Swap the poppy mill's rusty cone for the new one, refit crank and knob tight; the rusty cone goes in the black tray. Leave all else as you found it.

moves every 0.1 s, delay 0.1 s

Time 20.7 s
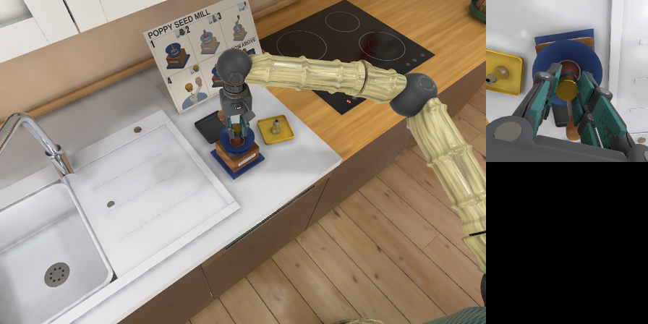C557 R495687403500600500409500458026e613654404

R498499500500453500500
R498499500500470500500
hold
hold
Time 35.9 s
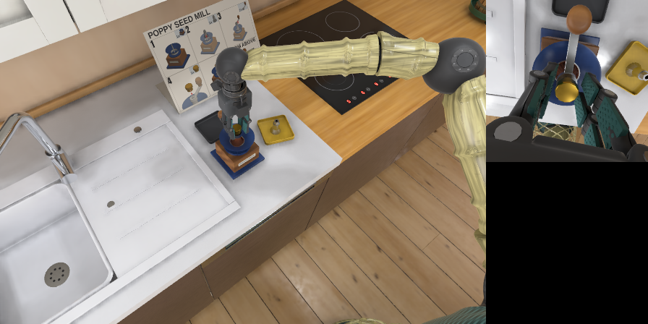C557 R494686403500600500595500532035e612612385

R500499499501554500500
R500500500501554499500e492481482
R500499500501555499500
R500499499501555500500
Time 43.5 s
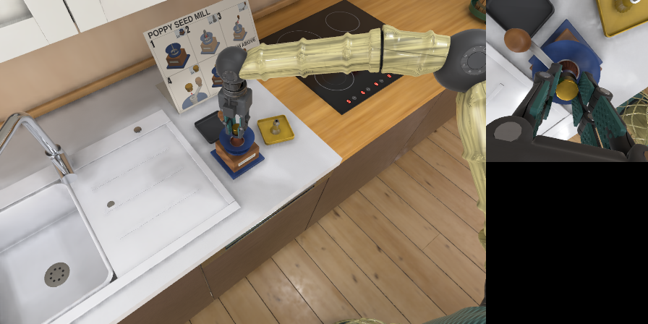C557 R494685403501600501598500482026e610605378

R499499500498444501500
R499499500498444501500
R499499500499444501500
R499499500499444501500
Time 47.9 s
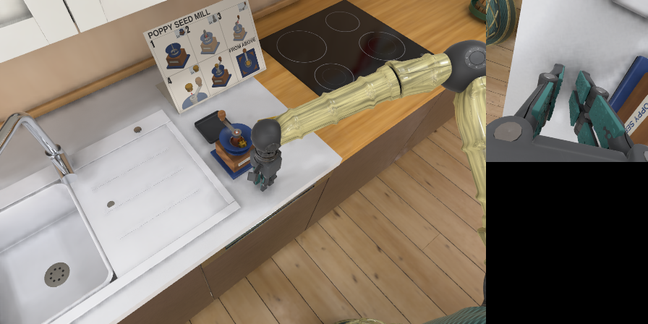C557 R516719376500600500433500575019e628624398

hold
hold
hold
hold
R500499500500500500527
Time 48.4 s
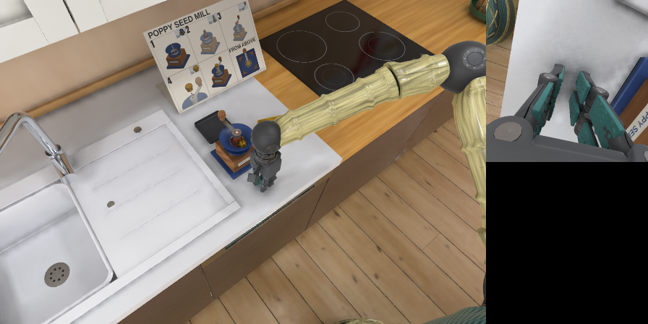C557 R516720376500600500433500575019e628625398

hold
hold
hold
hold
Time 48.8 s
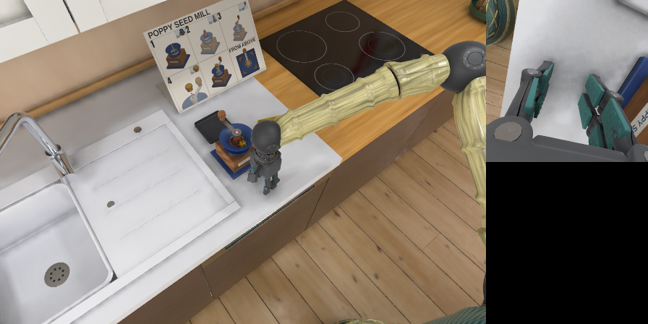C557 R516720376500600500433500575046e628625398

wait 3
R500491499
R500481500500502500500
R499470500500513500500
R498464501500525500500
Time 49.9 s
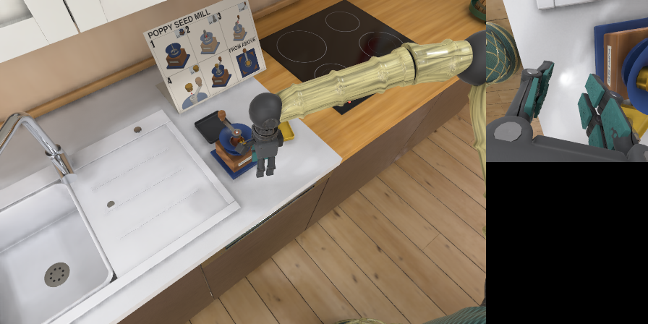C557 R512694381500600500493500600046e630610390

R476469529501542500500
R474477533501542500500
R472485535501541500500
R473492533501538500500
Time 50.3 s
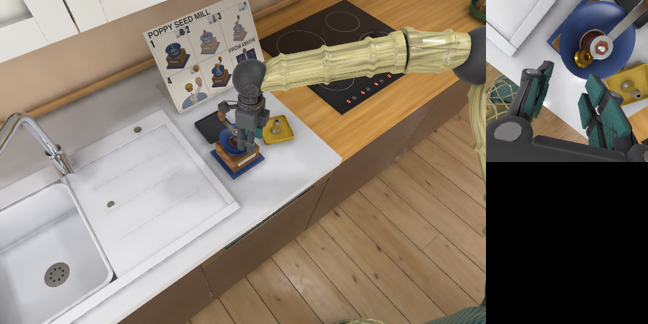C557 R501683395500600500553500585046e620605383

R478497527501530500500
R485500519501520500500e481501492
R493502509501510500500e490500494
hold
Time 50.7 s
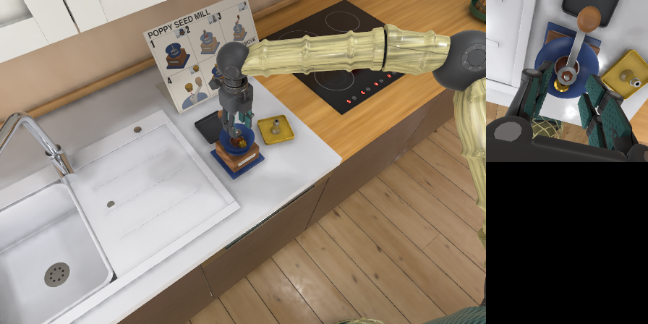C557 R494683403500600499578500563046e611606380

R500499500
hold
R500502500
R499509499
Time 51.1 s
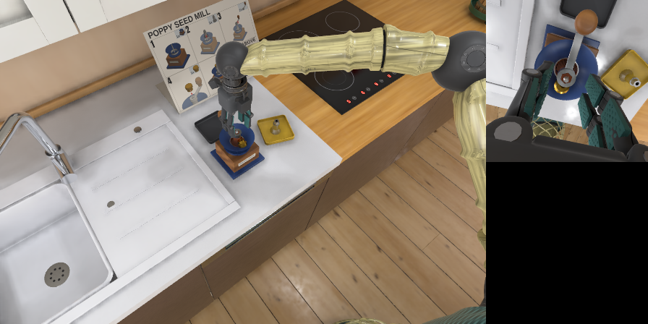C557 R494682403500600500578500563046e611606380

R499515499
R500517499
R500515499
R500509499
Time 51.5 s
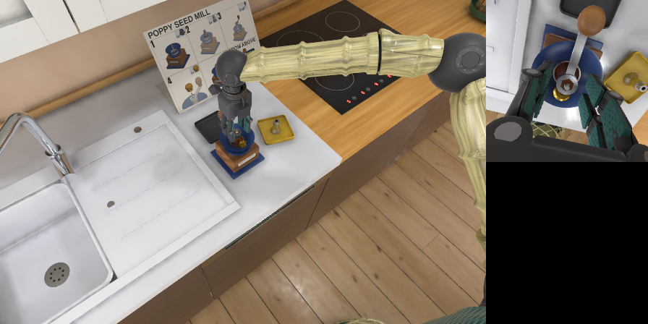C557 R494689403500600500578500563046e610608381

hold
hold
R500499500500500500460
R500499500500500500460
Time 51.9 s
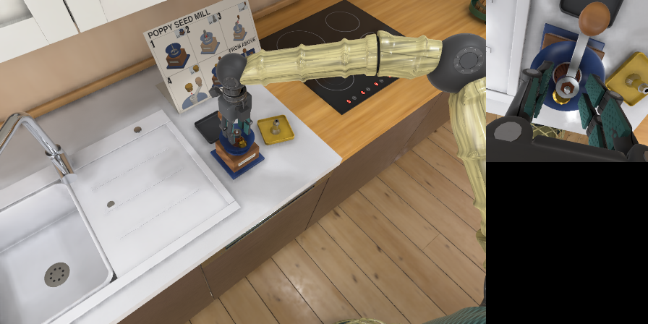C557 R494690403500600500578500563040e610608381

R500500499500500500460
hold
R500500499
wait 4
R500497499
R500494499
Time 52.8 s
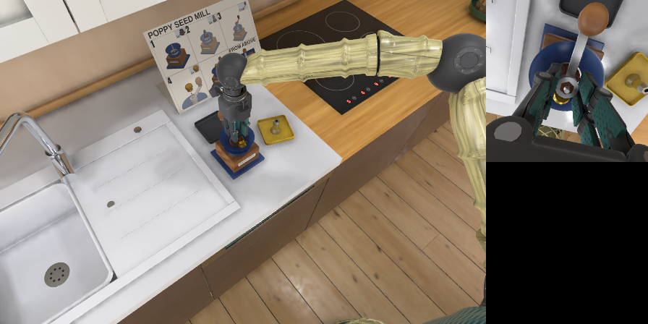C557 R494690403500600500578500563026e610608381

R500490499
R500488499
R500487499
R500488499
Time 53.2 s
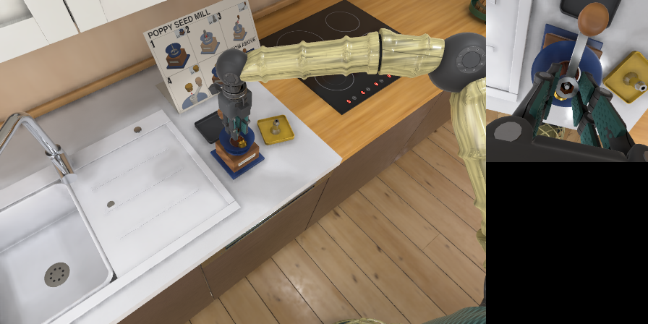C557 R494687403500600500578500563026e610607381

R500492500
hold
R500499500
hold
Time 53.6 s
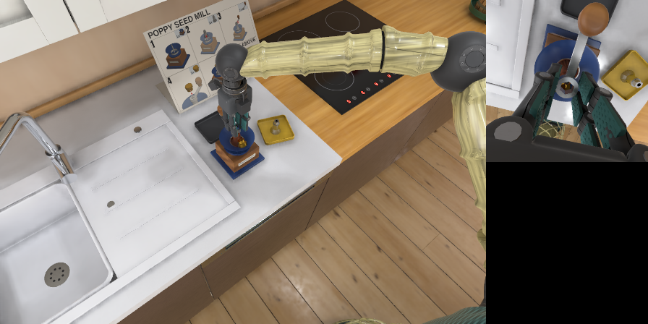C557 R494683403500600500578500563026e611607380

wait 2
R510493497
R523488494
R538493490
R547505488500501500500
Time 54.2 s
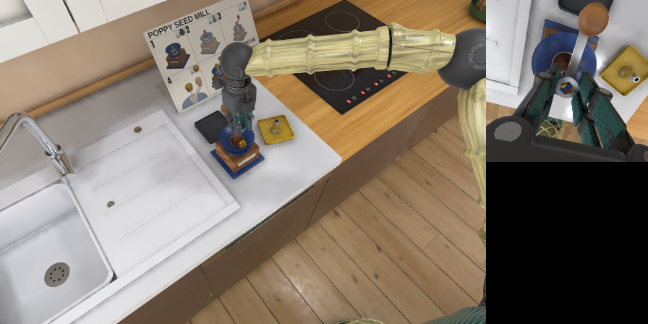C557 R501681402500600500578500563026e621603381

R549515488
R548521489
R545526489e539499507
R542531489499501499500e534501506
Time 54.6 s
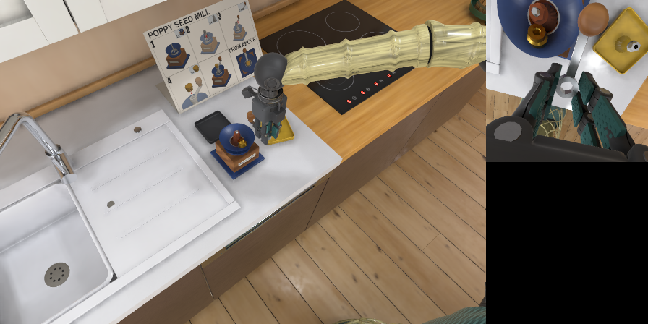C557 R519686397499600501578500562026e636601384

R537536490
R532540491500501500500
R524542494
R516541496500501500500
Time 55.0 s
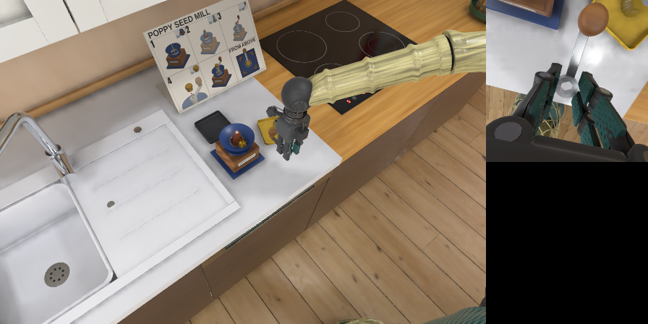C557 R536702393500600500579500561026e649603387

R508533497
R503523499
R501516499
R500512499
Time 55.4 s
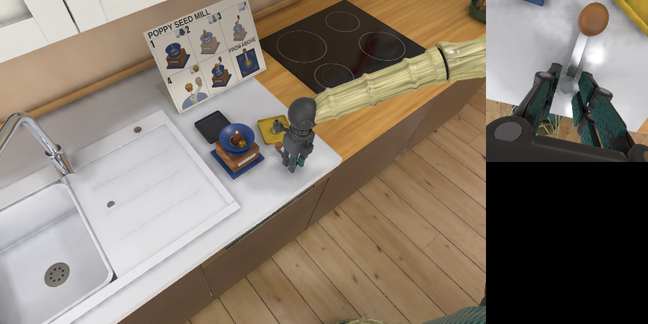C557 R541718393500600500580500560026e648608391

R499506499
hold
hold
hold
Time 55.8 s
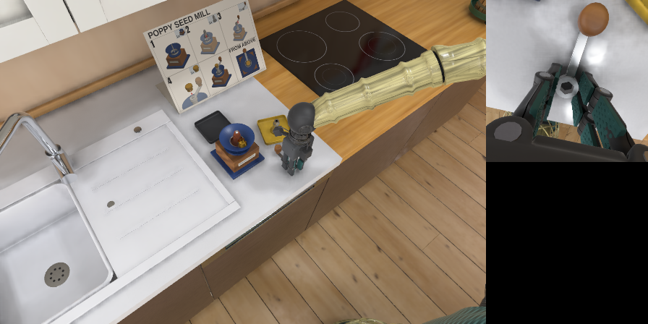C557 R540720392500600500580500560026e648608391

R500500500500500500519
hold
hold
hold
hold
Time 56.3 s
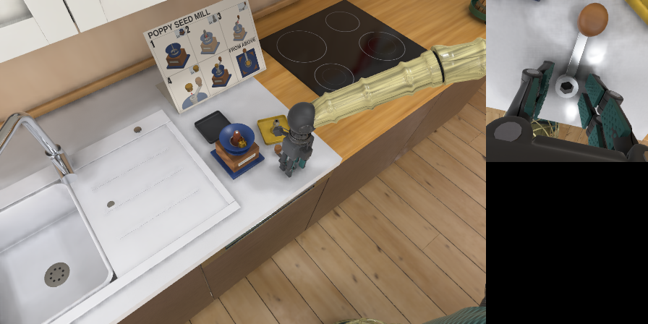C557 R540721393500600500580500560045e648608391

hold
R500489499
R500478499
R500474499501500500500
R497476500503500502500
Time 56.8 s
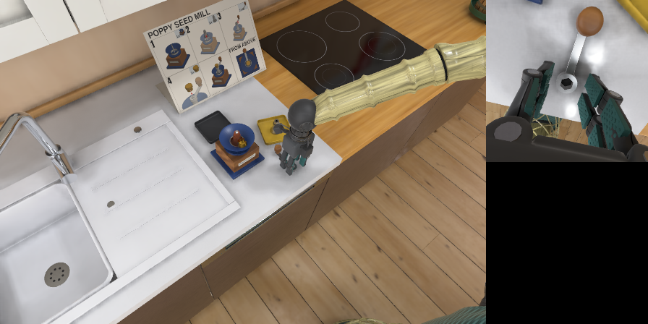C557 R540714392499600500580500560046e650606389

R487472501509500506500
R476465501515500511500
R466465499519500514500
R460470499519500514500
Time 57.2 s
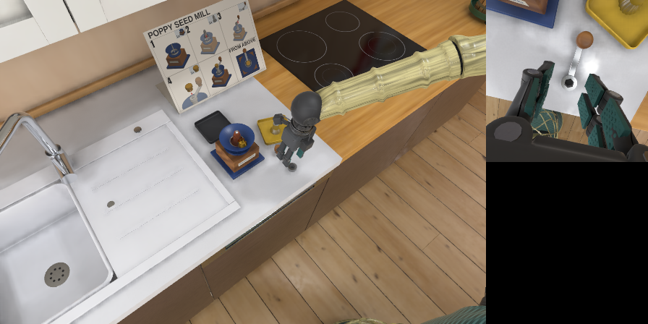C557 R535703393491599512580500560046e651599384

R456475501519500514500
R455477502519500515500
R457479500519500515500
R459481500518500514500
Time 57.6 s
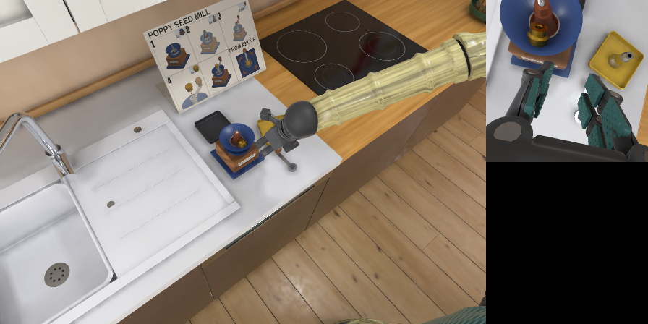C557 R517692393471587539580500560046e641586371

R467486500514500511500
R477492500510500507500
R489496501505500504500
hold
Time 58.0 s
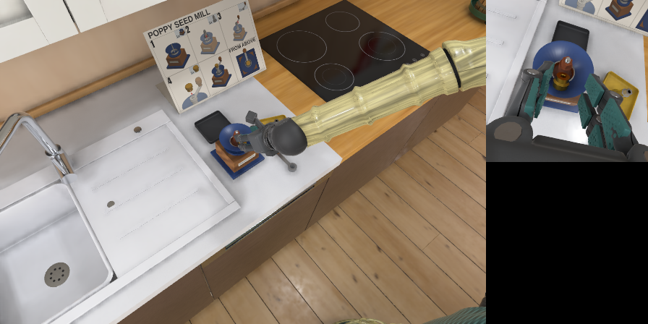C557 R502685393458571556580499560046e628579359

R500500500
hold
R499500500502500501492
R497502504507499505500
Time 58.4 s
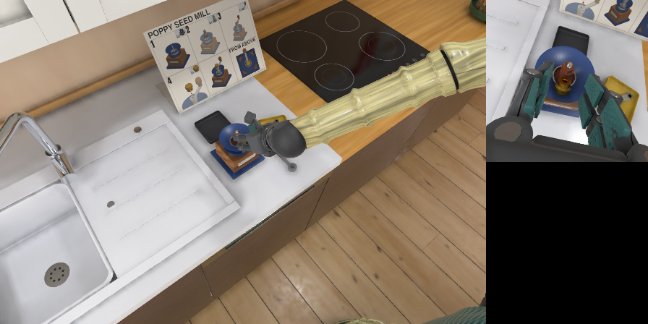C557 R502685393457571557580500560045e627579358

R495505507513497510500
R493508508512497509500
R492509508507498506500
R493509508503499503500
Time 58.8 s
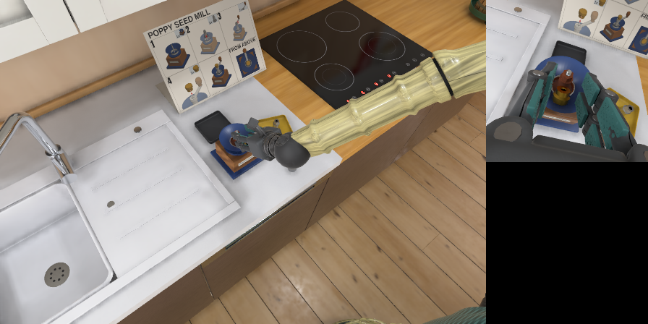C557 R500687395449558564578500562038e625581359

R495508506
R498504503
R499501501
hold
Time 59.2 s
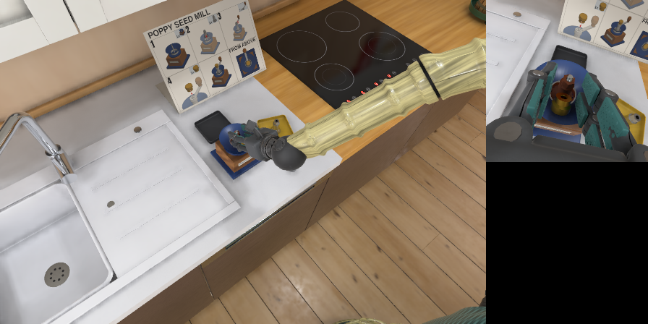C557 R498690398447555565578500563038e622584363

hold
R500500499500500500462
hold
hold
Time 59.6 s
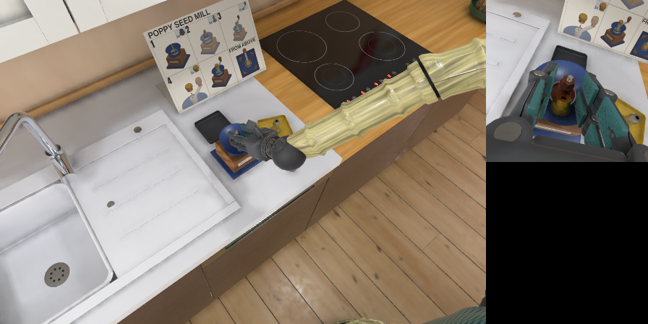C557 R498690398447555565578500563022e622584363

hold
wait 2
R501496499
R502493497
R503488496
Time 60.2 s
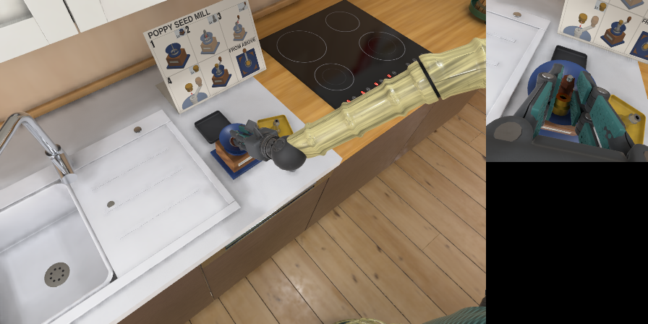C557 R498690398447555565578500563022e623584363

R504485495
R504484495
R503485495
R502491497
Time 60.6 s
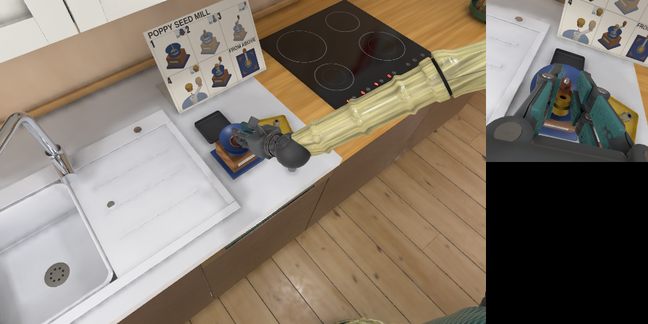C557 R500683396447555565578500563022e627580359

R500496499
hold
hold
R506497496493504501500
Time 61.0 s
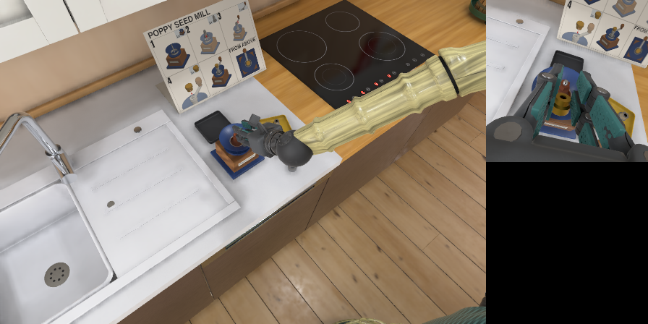C557 R500682396447555565578500563022e628580359

R512497492485509502500
R519506488477515503500
R522517485471519503500
R522525485469523502500
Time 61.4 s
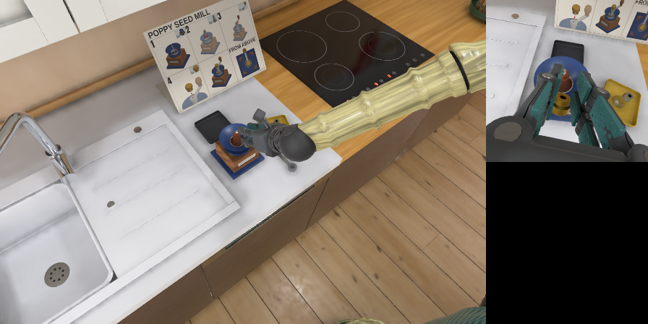C557 R506683392455569557586518547022e635580362

R522528486470525500500
R519530487471526498500
R517531488472528496500
R515533490474530495500
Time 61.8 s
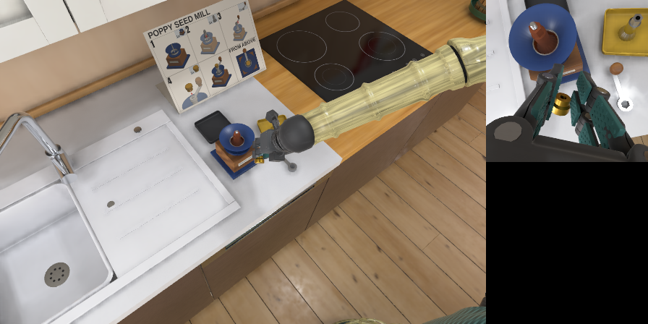C557 R514694387470587538595530507022e637586369

R513534491476530493500
R510533492478529491500
R506531495481527490500
R503526497487520492500
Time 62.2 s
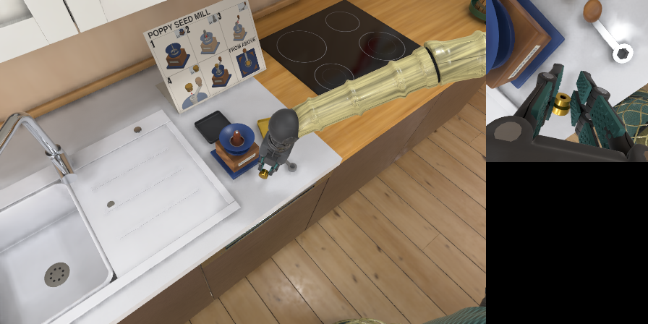C557 R519708383490599513589514457022e631595378

R501519498493512495500
R501513499497505497500
R501510499
R500507499500500500500
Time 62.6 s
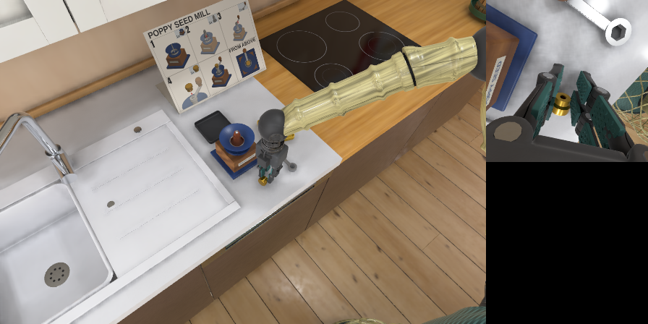C557 R520717383500600500579500439022e625601381

hold
hold
R500501500500500500515
hold
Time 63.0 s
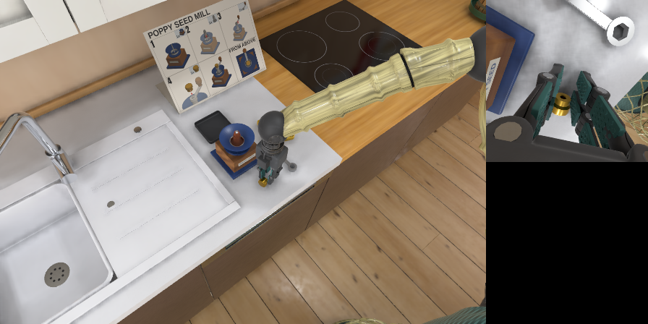C557 R520719383500600500579500439022e625601381

hold
hold
hold
hold
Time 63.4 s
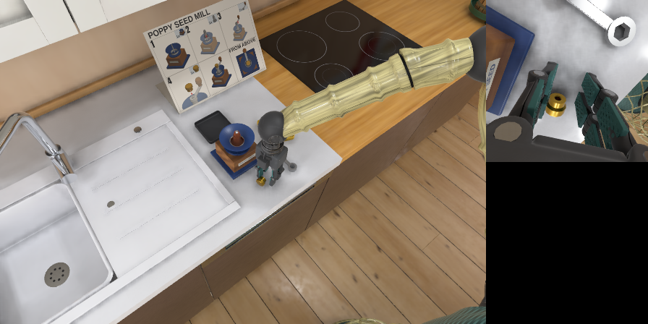C557 R520719383500600500579500439037e625602382

hold
R500486500
R499474499500497500507
R498479497500481500500
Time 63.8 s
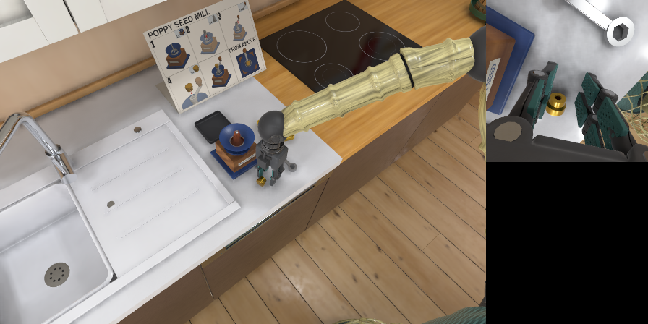C557 R520715383500600500579500439037e627600381

R496493496500463500500
R495501497499455500500
R495501496499454500500
R495499495500454501500
